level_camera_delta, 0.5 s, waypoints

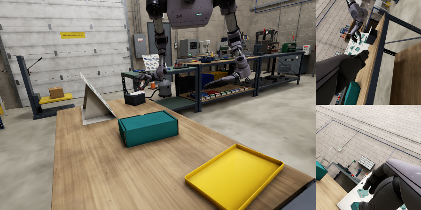R -139 231 1205, -46 62 -64, -32 -79 -53, 24, tips 15 27 124, 22 67 125, 5 67 125, -12 66 122, -32 68 110. L 379 300 1105, -39 81 -44, 91 29 -28, 28, tips 55 -104 74, 30 -139 102, 5 -153 102, -20 -144 98, -44 -122 85. Base. Camera 378, -2 30 95, 100 7 0

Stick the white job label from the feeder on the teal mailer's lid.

R519517602485517501499t500500500i500500500m500500500r500500500l500500500 L500500500500500500501t500500500i500496495m500501500r500500499l500500500 B500500500
